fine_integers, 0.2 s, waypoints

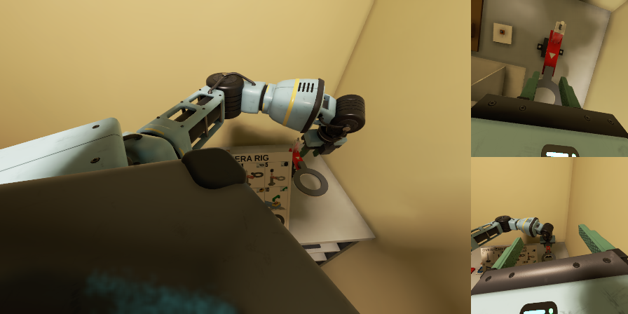R 379 -63 1371, 52 85 -7, 84 -50 20, 110. L 566 283 1017, 17 31 -93, 88 -48 0, 40. Base. Head 57 43. Camera 112 70 1399, 39 61 -69, 84 -54 0
37899,-6300,137144,-16133,-11282,-16871,11000,56648,28316,101720,-25081,-14952,-4702,3979,0,0,0,10017,7557

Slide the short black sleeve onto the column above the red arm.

37919,-6303,137130,-16137,-11284,-16872,11000,54985,29984,104624,-25132,-14975,-4594,4779,3,3,1,9996,7554
